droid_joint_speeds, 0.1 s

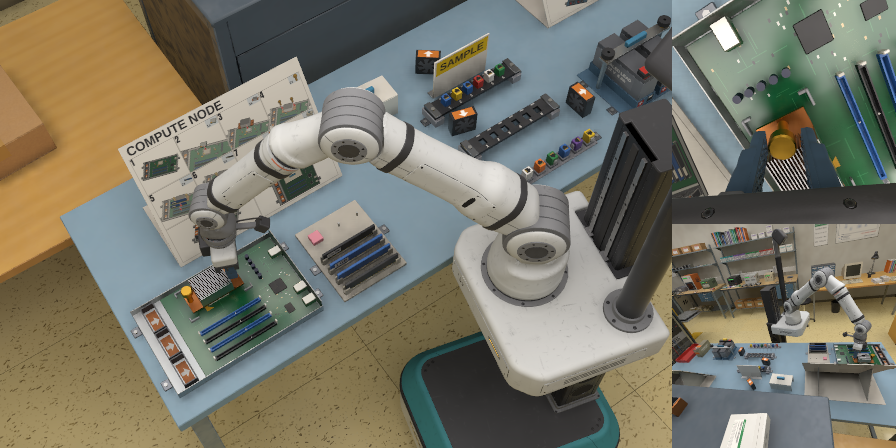R joints 25 46 92 0 42 164, 592 -252 71, 0 0 -100, 16 99 0, 29. Torso joints 585. Base. Camera 578 657 1558, -13 -52 -84, -94 33 -6

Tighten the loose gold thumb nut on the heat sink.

[-0.01, 0.01, 0.00, -0.01, -0.01, -1.92, 0.74, 0.000, 0.000, 0.000, 0.00]
